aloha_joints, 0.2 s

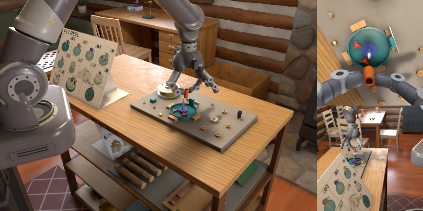R joints -14 33 -2 101 -13 54 -1, 601 124 126, 0 0 -100, 100 -3 0, 14, tips 0 -22 158, 30 110 167, 0 16 160, -30 111 167. Torso joints 812. Base. Camera 159 -704 629, 31 80 -51, 93 -38 -2
[-0.252, 0.578, -0.033, 1.758, -0.226, 0.941, -0.011, 0.09, 0.000, -0.022, 0.158, 0.030, 0.110, 0.167, 0.000, 0.016, 0.160, -0.030, 0.111, 0.167, 0.812, 0.000, 0.000, 0.000]

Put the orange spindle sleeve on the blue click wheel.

[-0.282, 0.594, -0.028, 1.742, -0.225, 0.942, 0.021, 0.00, 0.000, -0.021, 0.157, 0.030, 0.110, 0.167, 0.000, 0.012, 0.158, -0.030, 0.111, 0.168, 0.812, 0.000, 0.000, 0.001]
